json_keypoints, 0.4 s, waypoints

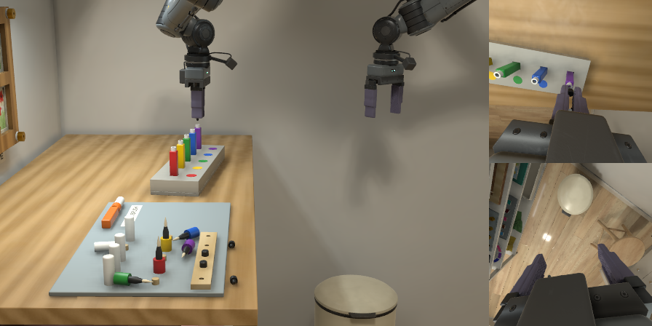R 80 -250 139, 0 0 -100, -17 -99 0, 94. L 453 65 131, 1 1 -100, 53 -85 0, 11. Base. Camera -761 1309 437, 63 -74 -25, -76 -65 0
{"right": {"points": [80.1, -250.2, 259.5, 90.1, -193.7, 139.7, 70.7, -306.0, 139.3]}, "left": {"points": [452.4, 64.6, 251.4, 461.4, 52.5, 131.4, 445.1, 78.3, 131.4]}, "base": [0.0, 0.0, 0.000]}

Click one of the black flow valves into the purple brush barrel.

{"right": {"points": [80.2, -250.0, 260.0, 90.2, -193.4, 140.3, 70.8, -305.7, 139.8]}, "left": {"points": [450.9, 66.4, 241.4, 457.3, 58.5, 121.4, 446.6, 75.4, 121.4]}, "base": [0.0, -0.1, 0.000]}
